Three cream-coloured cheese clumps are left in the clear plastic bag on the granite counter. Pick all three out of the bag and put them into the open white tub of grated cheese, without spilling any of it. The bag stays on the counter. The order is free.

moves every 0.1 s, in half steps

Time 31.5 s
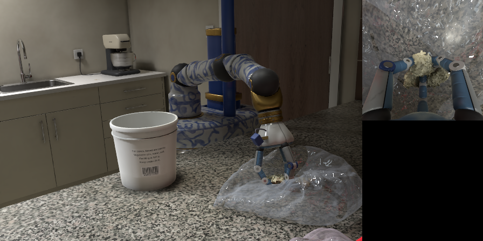C515 R556596451510595470464532588033t500477646i520511645m477514646e537534550

R502474500496500498500
R504462502490500497500
R507448507479500494500
R503438512473500491500t500508497
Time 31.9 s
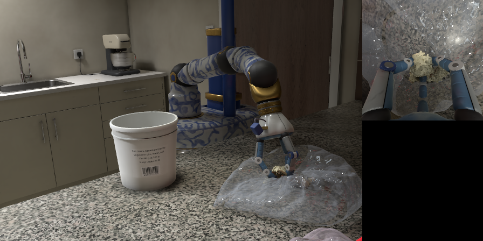C515 R557588450512592463465539585031t500478646i519511645m478514646e543526555

R496430519469502489500
R486426524467502490500
R483426526467502492500m510493496e510406571
R483432526469502493500
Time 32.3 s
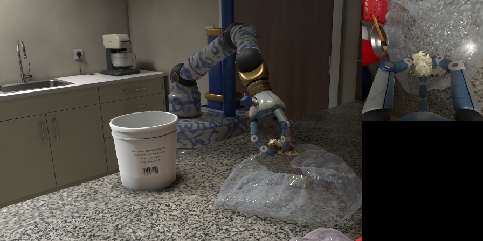C515 R555573454519579442469561573030t500478646i518510644m478514646e549507570

R486448520477500494500
R489466513485500496500
R495482507
hold
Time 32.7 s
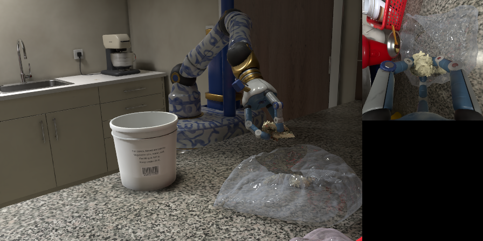C515 R553565457522571433472570565029t500479646i518510644m479514646e547497577

hold
hold
hold
Rt500507497
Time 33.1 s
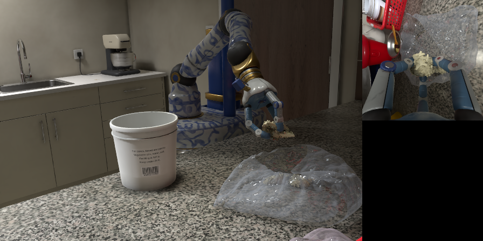C515 R553565457522571433472570565028t500479646i518510644m479514646e547497577

hold
hold
Rt500507498i493496498
hold
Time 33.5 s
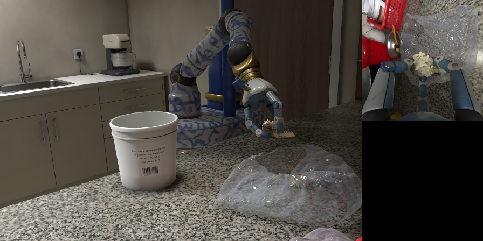C515 R553565457522571433472570565027t500480645i517510644m480514646e547497577

hold
hold
Ri495498498m508494497
Rt500504499i497499499m506495498
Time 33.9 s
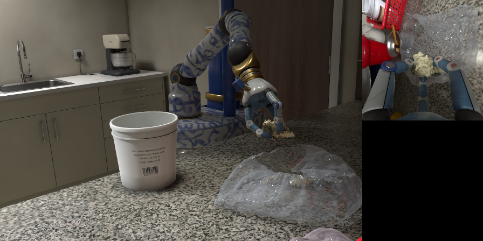C515 R553565457522571433472570565025t500481645i516509644m480514646e547497577

Rt500503499i498499499m505495498
Ri499500500m504496498
Rt500502500i500500501m503496499
Rm502497499
Rt500502500i500499500
Ri499499499
Rt500502499m503497499
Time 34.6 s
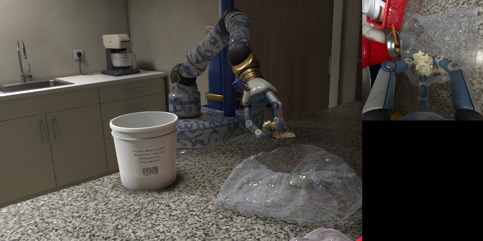C515 R553565457522571433472570565030t500479647i519511646m478514647e547497577

R494496501i499500500m502497499
R484490504498502502500
R466482506498502504500i500500501
R451470509499502506500
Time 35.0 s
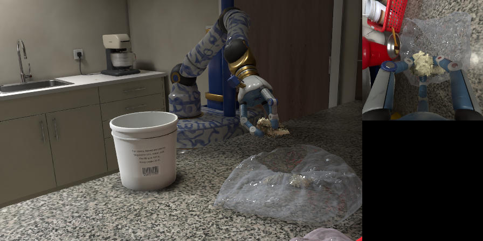C515 R549562458520571432471570565032t500478647i520512647m478514647e546496578

R431462512499502508500i499499499
R417452513497504510500i499499499
R407450514497504510500
R405450516499504510500m502498500
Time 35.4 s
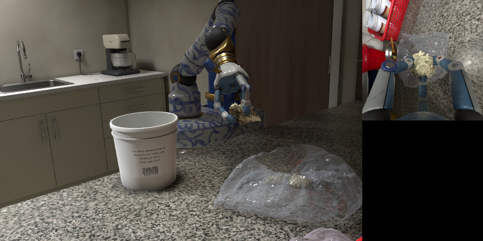C515 R531552460513571430468569564032t500478647i520512647m478514647e541489581

R405456516499504510500t500502500
R405464514499506512500
R401476515500506514500
R397486517500506514500e468480503
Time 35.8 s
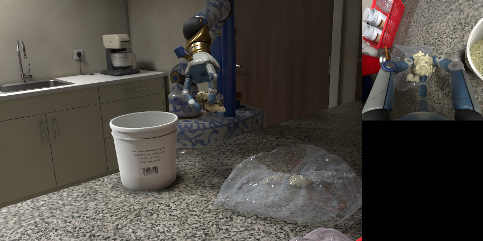C515 R511546464505571430464567565032t500478647i520512647m477515648e536485583

R395494518501506512500m503497499
R395498518503506512500
R395502516507508511500
R395504516511508511500
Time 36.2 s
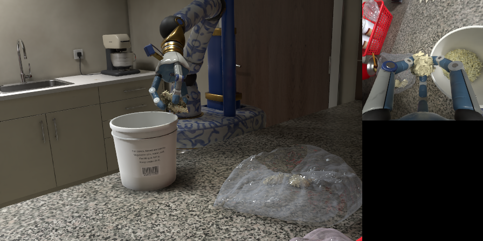C515 R489546468496573432462562569032t500478647i520512647m477515648e529482582

R401504515515506510500
R411504512517504510500
R431504510515504506500
R453502507511504505500
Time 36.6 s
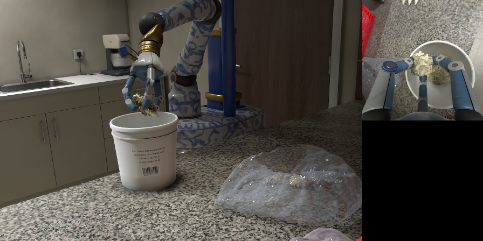C515 R472547470490580441461552576032t500478647i520512647m477515648e525485575

R472500505506502503500
hold
hold
hold
R500510500504500500500
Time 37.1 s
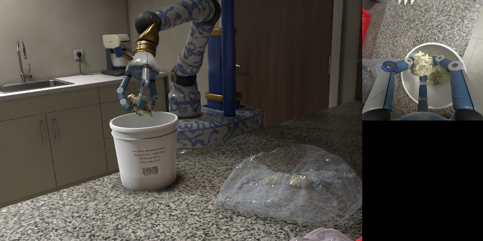C515 R470547471489581442461550577032t500478647i520512647m477515648e524486573

R500526500510500499500
R502546498518500496500
R504564496522500496500
R502578498518500496500e490534463
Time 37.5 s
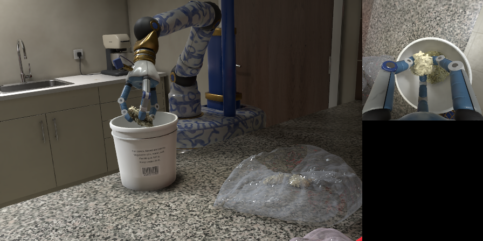C515 R470556471490587452462542583032t500478647i520512647m477515648e524492567

R502584498512500497500e493530471
R500584500e497526476
R500582500502500500500e502524478
R500572502e500520484
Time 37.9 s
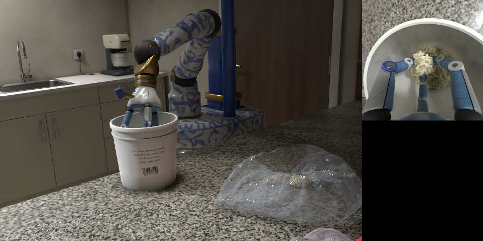C515 R470574471492590457462537585032t500478648i520512647m477515648e523498561

R500558502
R500540502
R500522502
R500510500
